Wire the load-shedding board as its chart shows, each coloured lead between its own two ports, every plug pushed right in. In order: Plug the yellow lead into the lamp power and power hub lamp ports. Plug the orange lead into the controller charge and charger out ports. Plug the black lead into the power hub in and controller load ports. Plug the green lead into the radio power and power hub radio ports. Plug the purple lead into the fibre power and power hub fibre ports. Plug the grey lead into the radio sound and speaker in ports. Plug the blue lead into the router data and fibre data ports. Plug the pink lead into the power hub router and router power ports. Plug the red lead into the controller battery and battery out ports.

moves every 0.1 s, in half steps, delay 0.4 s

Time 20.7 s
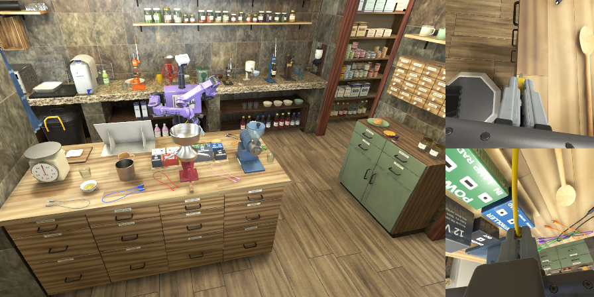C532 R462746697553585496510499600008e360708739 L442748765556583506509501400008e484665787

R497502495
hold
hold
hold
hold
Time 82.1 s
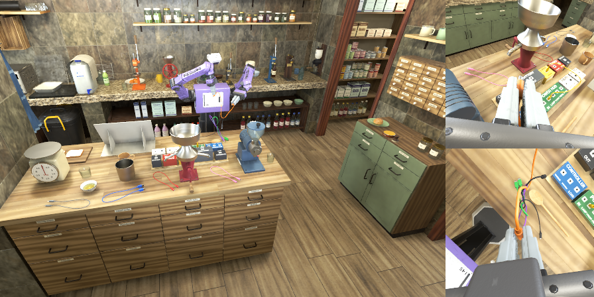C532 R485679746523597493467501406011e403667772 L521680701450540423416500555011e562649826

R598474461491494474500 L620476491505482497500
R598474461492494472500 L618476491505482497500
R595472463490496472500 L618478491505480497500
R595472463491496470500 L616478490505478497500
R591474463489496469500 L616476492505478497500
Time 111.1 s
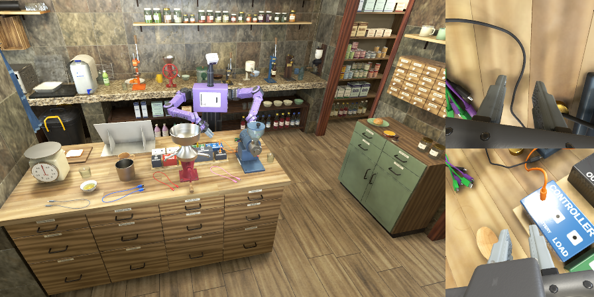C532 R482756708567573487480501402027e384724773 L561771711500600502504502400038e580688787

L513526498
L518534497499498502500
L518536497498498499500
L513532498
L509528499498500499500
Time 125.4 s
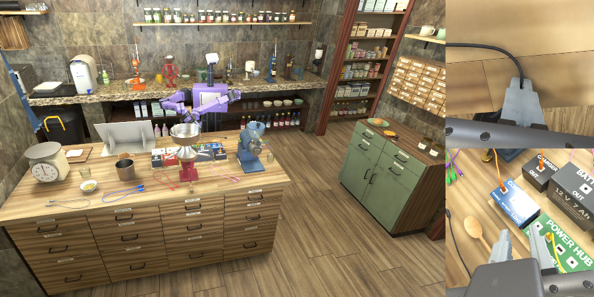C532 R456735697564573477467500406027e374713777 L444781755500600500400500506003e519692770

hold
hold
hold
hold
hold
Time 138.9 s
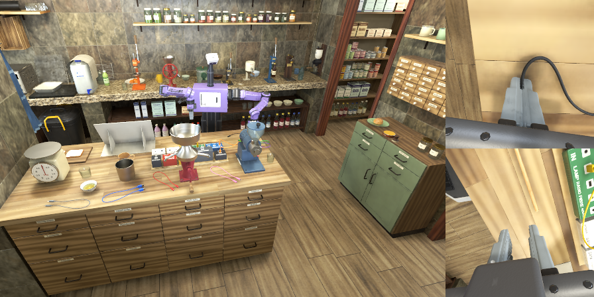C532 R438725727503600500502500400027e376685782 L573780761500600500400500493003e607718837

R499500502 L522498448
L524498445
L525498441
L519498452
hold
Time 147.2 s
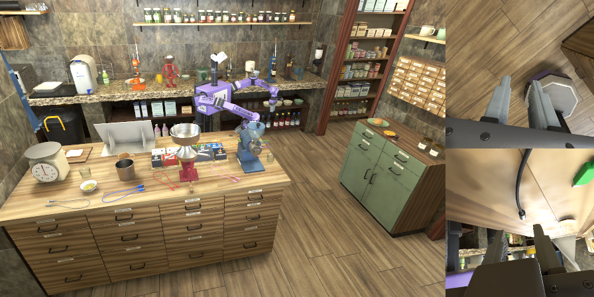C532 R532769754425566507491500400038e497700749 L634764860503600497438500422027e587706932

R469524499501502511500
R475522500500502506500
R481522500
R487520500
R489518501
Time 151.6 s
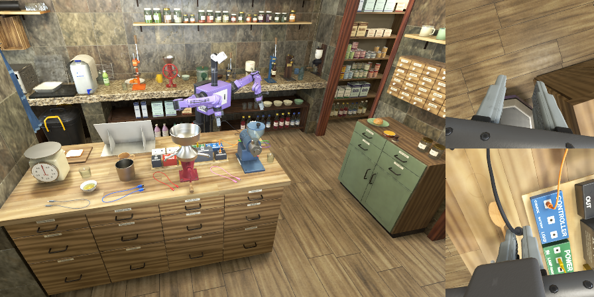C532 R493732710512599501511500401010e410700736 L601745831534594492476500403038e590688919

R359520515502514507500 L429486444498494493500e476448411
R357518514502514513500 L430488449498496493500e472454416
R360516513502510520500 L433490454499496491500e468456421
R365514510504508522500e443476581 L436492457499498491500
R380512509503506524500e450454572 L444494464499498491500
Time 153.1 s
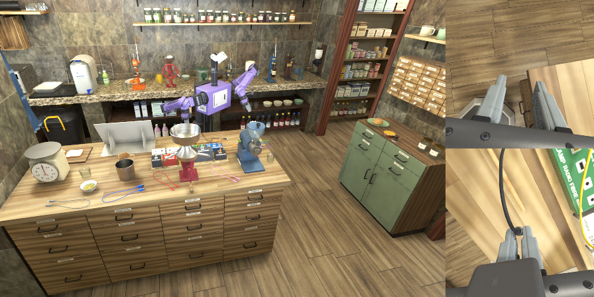C532 R430740716506600499489500401010e377722774 L568739805548588494487500401038e578662878

R502500501
R506500502499494497500
R513502504499488496500 L500500500
R536504513500476492500
R560506521499466489500
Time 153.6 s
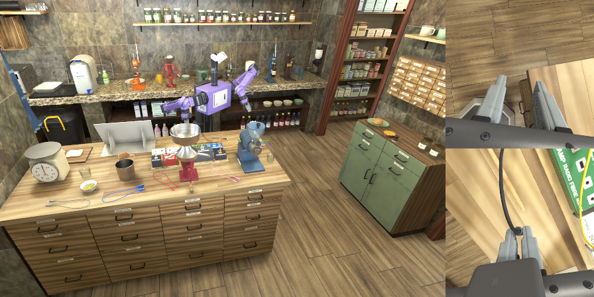C532 R430740716506600499489500401010e377722774 L568739805548588494487500401038e578662878

R589508532500460487500
R607510540500458485500
R619510550502458486500
R623510555504460487500
R626508560504462487500
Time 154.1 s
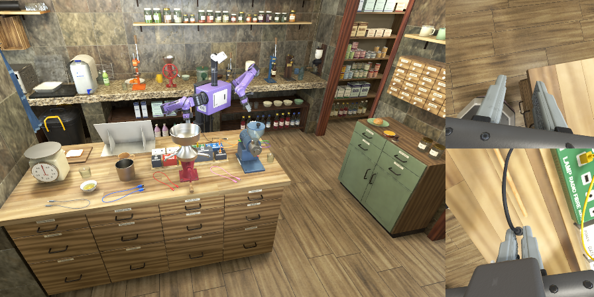C532 R434741718509600500500500400010e378723772 L568739805548588494487500401038e578662878

R626508560504462489500
R625508562504464489500
R625508564505464489500
R624508566506466487500
R623508568506466487500
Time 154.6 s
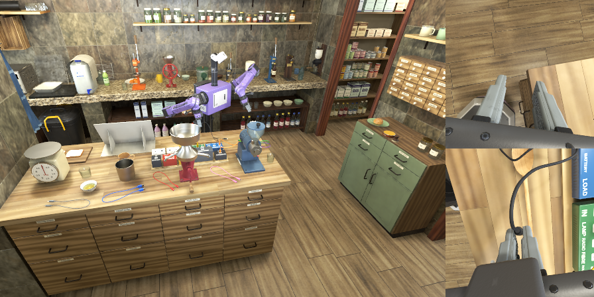C532 R455743726517599505526500403010e384727762 L568739805548588494487500401038e578662878

R623506570506464487500
R619506569508464488500
R611504566510464488500
R600504563510464488500e577424455
R582504553510464488500e568446465
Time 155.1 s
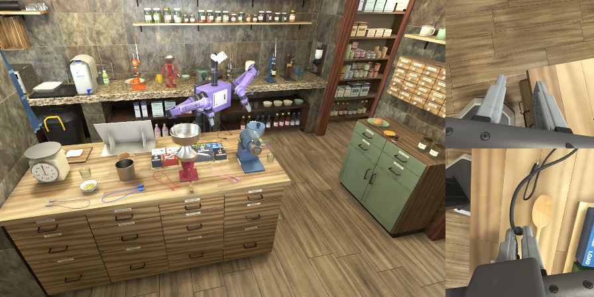C532 R483745740521597513552500414010e394720748 L568739805548588494487500401038e578662878

R563502541509468490500
R538500525507478492500
R519500512504488495500
hold
hold
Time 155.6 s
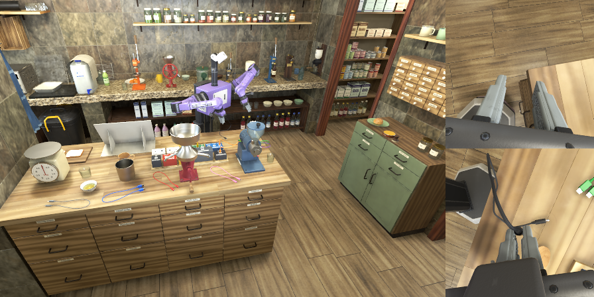C532 R505746752522594524572500431010e409703736 L568739805548588494487500401038e578662878

hold
hold
hold
hold
B500500496
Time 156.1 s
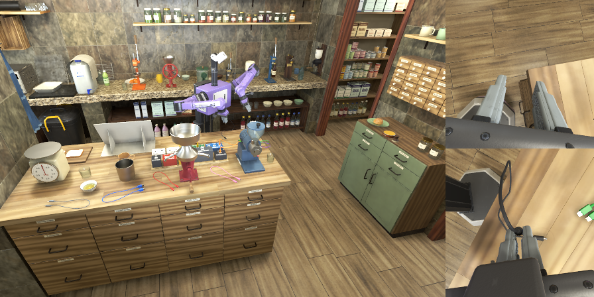C532 R510746756523593529579500438010e413701734 L568739805548588494487500401038e578662878

B500500487
B500500473
B500500460
L497500497 B500500448
R496500499 B500500439
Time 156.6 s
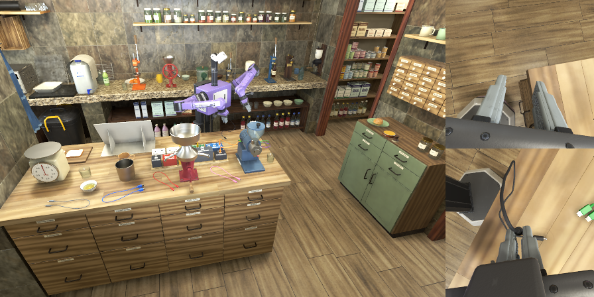C532 R509746755523593529579500438010e413701735 L568739804548588494487500401038e578662877

B500500432
L498498499 B500500427
B500500424
B500500424
B500500427
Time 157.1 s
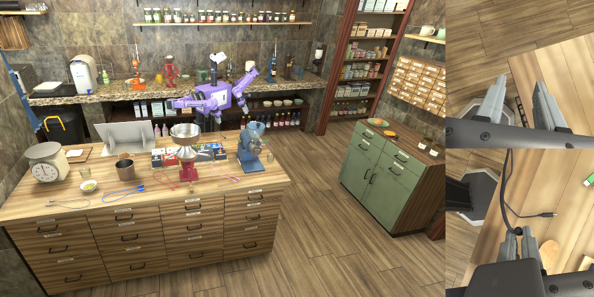C532 R496746752527593525570500428010e395701746 L560739792546588487474500403038e580662860

B500500432
B500500439
B500500449
B500500460
B500500473
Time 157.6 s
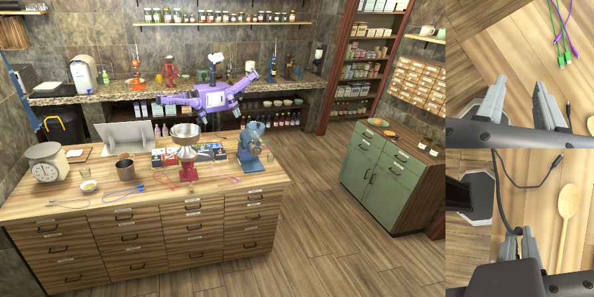C532 R463746750533593516545500411010e367701772 L537739769541588474446500416038e577662831

L504502501 B500500486
R504498499
hold
L504500501
R500500500
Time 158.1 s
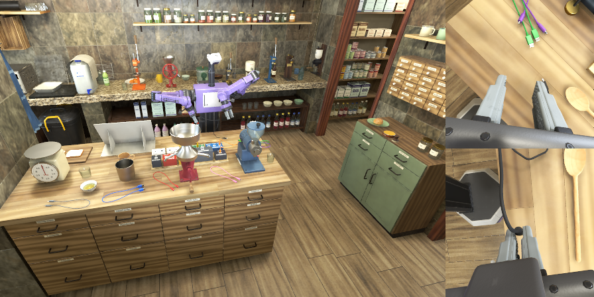C532 R444746753536593510528499404010e354701792 L520739759536588467432500427038e571662813

hold
hold
hold
hold
L503502499500498500500
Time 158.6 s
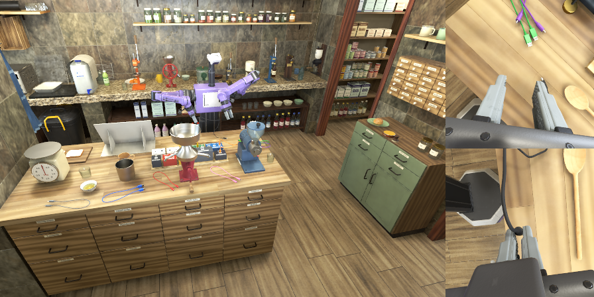C532 R444746753536593510528500404010e353701792 L520739759535588467432500427038e571662812

L513508493498488499500
L525520487499474497500
L535540482497462495500
L541562477497454495500
L534582473497450495500e457520449
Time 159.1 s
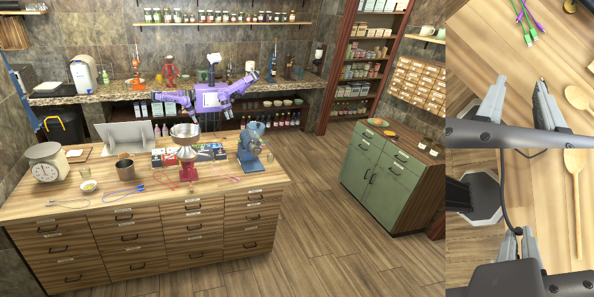C532 R444746753536593510528500404010e353701793 L520739759535588467432500427038e571662812

L520594471497450497500e446530437
L494596467495450494500e425538426
L465590464495452494500e406544425
L431568460497458495500e388548429
L404546458499464497500e380548442
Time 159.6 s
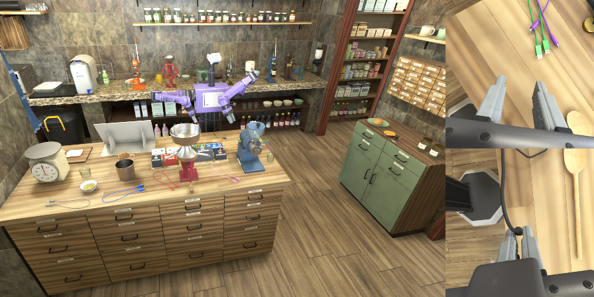C532 R444746753536593510528500404010e353701792 L526748755545586476452501412038e565662807

L390524457499474497500e382546455
L389514459498482499500e391546466
L408512467498490499500e413542475
L431516474
L457520484
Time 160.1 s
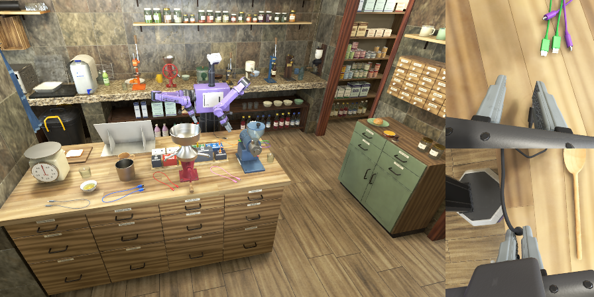C532 R444746753536593510528500404010e354701792 L519764747553584491483500401038e546671793

L476520490
hold
L497508497
hold
hold
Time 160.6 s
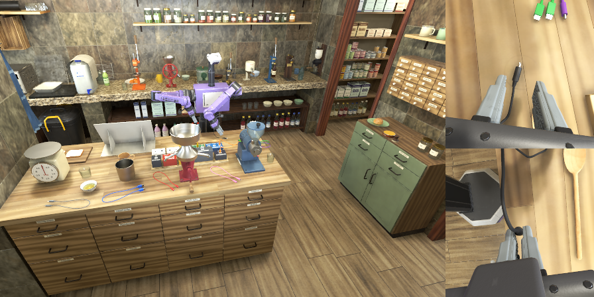C532 R444746753536593510528500404010e353701792 L502768741555584496492500400038e529679788

hold
L510510503500506500490
L521520507500512500500
L529528509500516500500
L529528509500514500500
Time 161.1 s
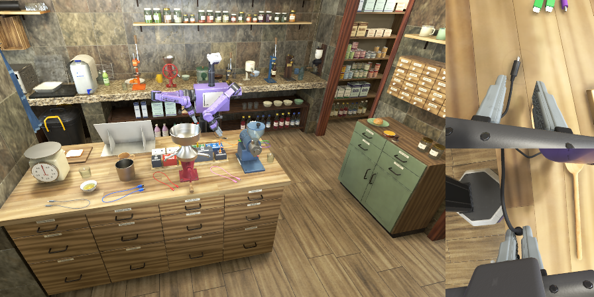C532 R444746753536593510528500404010e353701793 L500770740554584495492500400038e528681787

L525526508502512501500
L521524507
L516522503500506500500
L512522502
L510520501e510512495
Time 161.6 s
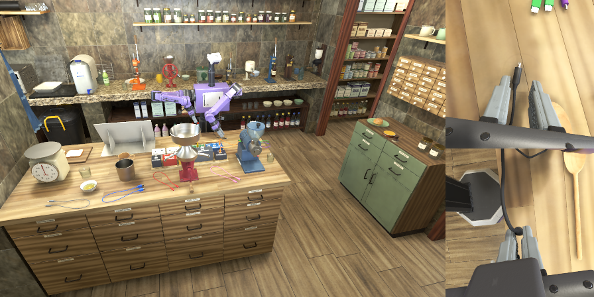C532 R444746753536593510528500404010e353701793 L505774741554584491484500401028e531681787

L508516500
L504510499
hold
hold
L503504499502500501472
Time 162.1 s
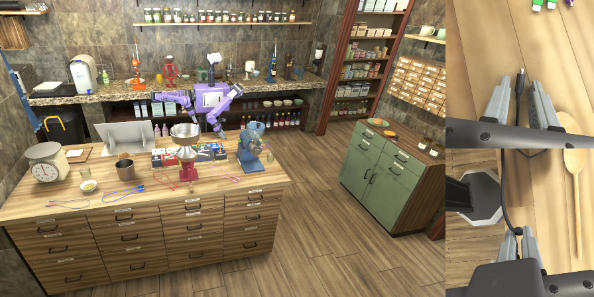C532 R444746753536593510528500404010e353701793 L508779742554584489481500402028e533682786

hold
L502504501
hold
hold
hold
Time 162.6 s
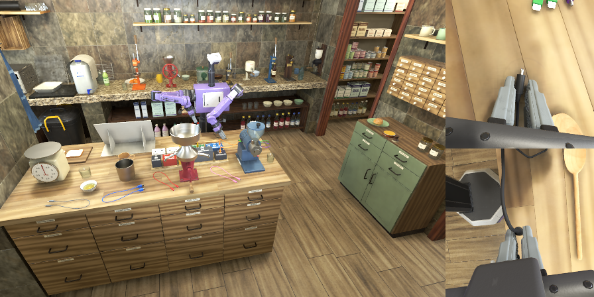C532 R444746753536593510528500404010e353701793 L508779742553584489480500402011e534683785

hold
R501500498500482500500 L502492501
R499500496501462498500 L501478503
R495500490503442499500 L500452508
R492502487503428497500 L493432521499498502500
R488502484503420497500 L483430553505494506500e518446529
R489502480503416497500 L474440584511490512500e526448531
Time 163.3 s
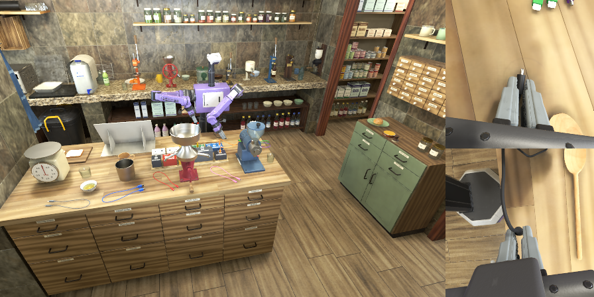C532 R444746753536593511530499404010e354701792 L508779742553584490480500402011e534683785

R491502476503414497500 L465460604518486522500e536460526
R492502472503412497500 L458476608523482532500e548472521
R491504470503412499500 L448478601524480543500e564484518
R492502466503414499500 L438472590522478551500e575492515
R494504465504414499500 L432458569514480557500e584496518
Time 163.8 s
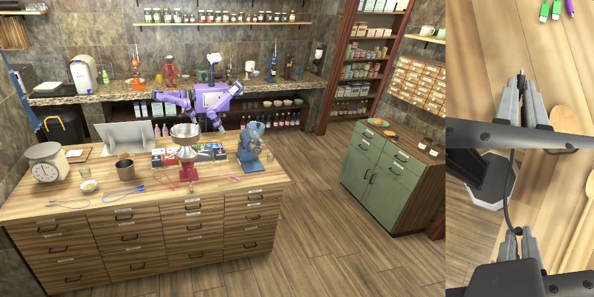C532 R442746750528592528571500430010e359696785 L506768749551586492482501402011e537674790

R495502463504414499500 L430444549508480561500
R497504461504414499500 L432434523500482561500
R500504460504414501500 L437428499492482558500
R500504458504414501500 L447430481486484552500
R503502457504414501500 L458438474484484545500
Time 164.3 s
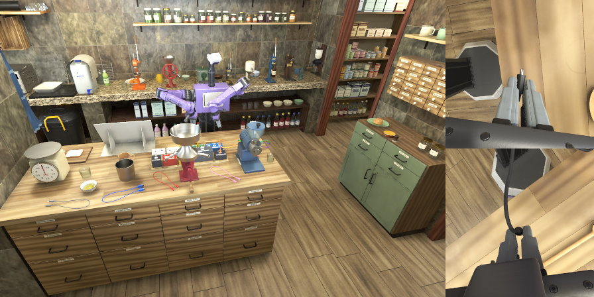C532 R440747745509591541597500477010e372688775 L497763767528596508492511401011e549670794

R504502455504414501500 L474454477485488535500
R506502454501416503500 L484468483488492526500
R509504452501416503500 L492482491
R511504451501416503500 L495492496496498507500
R512504449501416503500
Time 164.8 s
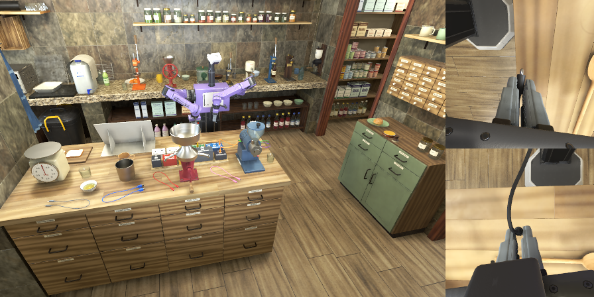C532 R440748736481589541591500543010e388681767 L483748769485599505502505400011e564670800

R512504447501416504500
R514504448501416504500
R518504449501416504500
R519502447501418504500
R521502446499418504500
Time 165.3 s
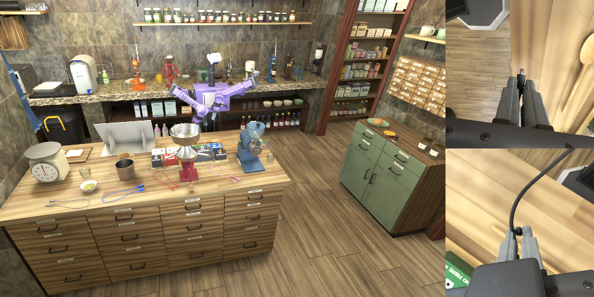C532 R442748726460588524551500586010e402677765 L481744766474596498505500400011e569670802

R523502446499418504500
R525504447499418504500
R526504445499418504500
R527504446499420504500
R532502445497420501500
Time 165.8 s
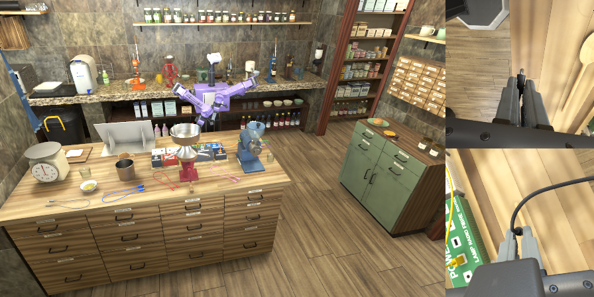C532 R445749715450587497495500600010e409675765 L481744766474596498505500400011e569670802

R534502446497420501500
R538504447497420501500
R538506445496422501500
R543512444496428501500
R545520443496438501500
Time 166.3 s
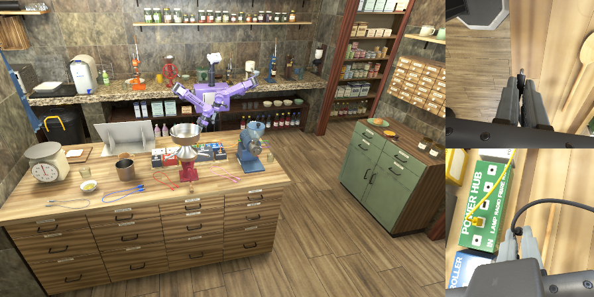C532 R450750704458585470441499581010e408675765 L481744766474596498505500400011e569670802

R541530448498458499500
R532538458
R522536471
R512532483
R504520493
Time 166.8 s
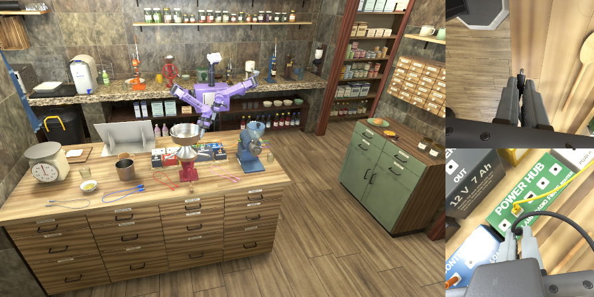C532 R458752693478584451408500540010e404678764 L481744766474596498505500400011e569670802

hold
R498504499
R500502500500500500500
hold
R500500500
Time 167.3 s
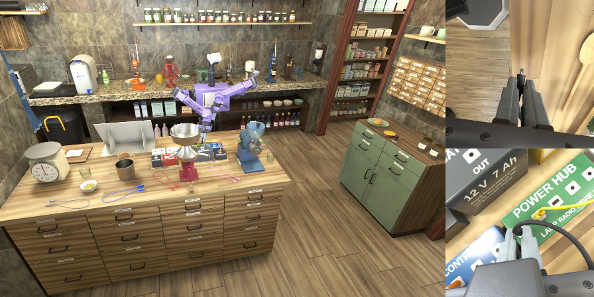C532 R463758686483584448405500531010e408683760 L481744766474596498505500400011e569670802

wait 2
R498500499
R499504497
R497506497
R497508497
R497510497
R498510499
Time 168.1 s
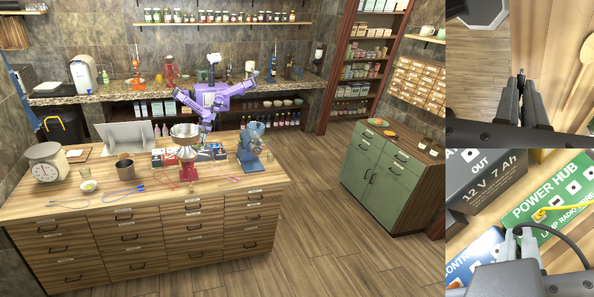C532 R463759686483584448405500531010e408684760 L481744766474596498505500400011e569670802

R500510500
R500512500
R502514501
R500514500
R500516500
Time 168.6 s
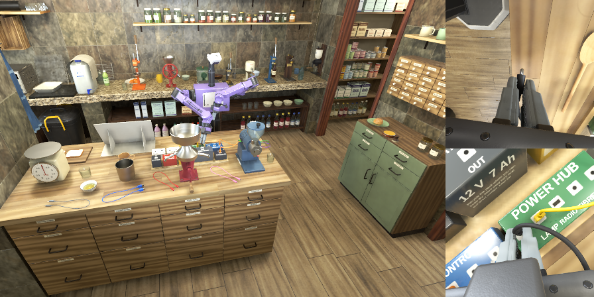C532 R462761686483584448405500531010e408685760 L481744766474596498505500400011e569670802

R500518500
R500522500
R500524500 L501500498
R500526500
R498528499
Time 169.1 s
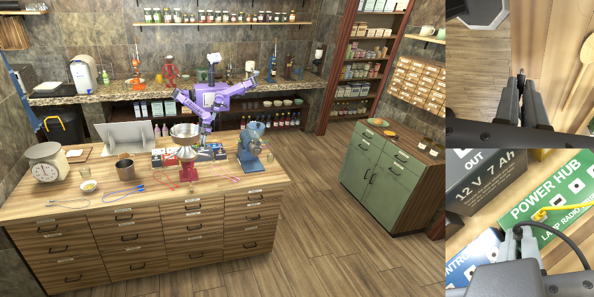C532 R462763686483584448405500531010e408685759 L481744767474596498505500400011e569670802

R498528499
R501502496500500500500
R499502497504500499500
R499502497504500499500
hold
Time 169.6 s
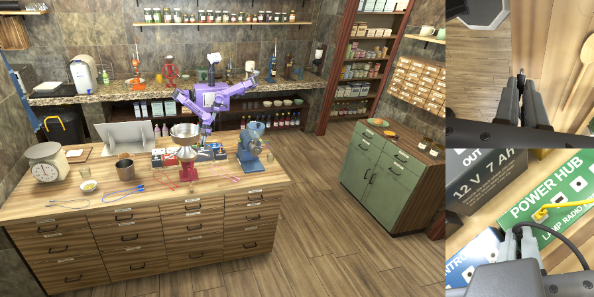C532 R462764686483583447405500531010e408686759 L481744767474596498505499400011e569670802

hold
hold
R499502497500500500517
R498502499502500501500
hold
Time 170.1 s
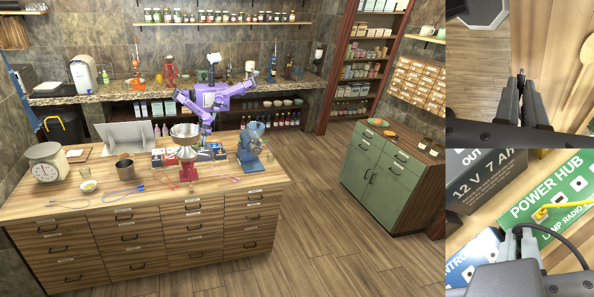C532 R462764686483584448405500531010e408686759 L481744766474596498505500400011e569670802

hold
hold
R502492507 L502496494493492502500
R504484514 L505490483484480505500
R506464527 L509482463476464511500
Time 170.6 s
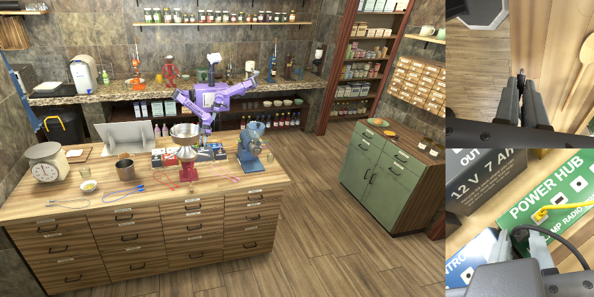C532 R462765685483584448405500531027e408686759 L481744766474596498505500400011e569670802

R506440540 L513476445469454518500
R499410544500498500500 L514474427468450521500
R480384536500496500500 L512476414469448524500e500474527
R458374514502492501500 L508480402473450527500
R433376485502486501500 L504488394474450530500
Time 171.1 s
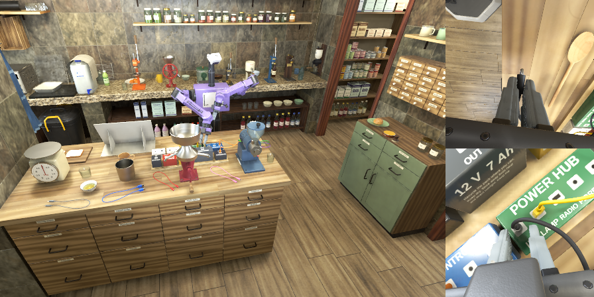C532 R463761688483584448405500531027e408684760 L482743762471595486518491402011e570668805

R420388469502480501500 L499494389476452530500e459478498
R415400465503472499500 L497500388478454529500e445478489
R431430479503466499500 L494504385480454529500e431482480
R459466498502460501500 L493508382480456529500e420488473
R484496510502466501500 L491514382482456532500e426506460
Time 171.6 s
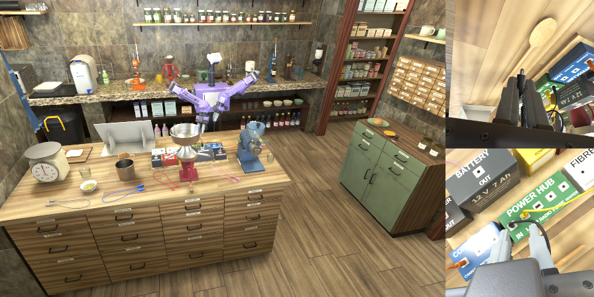C532 R458741692485584447404500526027e399674767 L484739746466585460550480416011e569663810

R501508511502476501500 L489520379482458530500e446534443
L485528380484458531500
L482534377484458531500
R502502501500498500500 L477544380485462529500
L473554385488466526500
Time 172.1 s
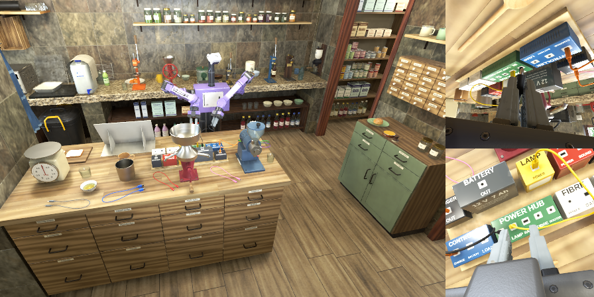C532 R446728689499585447400500502027e385674774 L482740721466569436580485442011e556660805

L472560401490476518500
L475560425
L482552450
L490542472
L496528486
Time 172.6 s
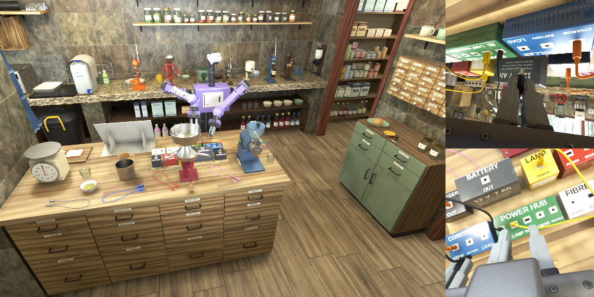C532 R446729690501585447400500498027e383674774 L479747698472558423593496464011e549676790

hold
hold
hold
hold
hold
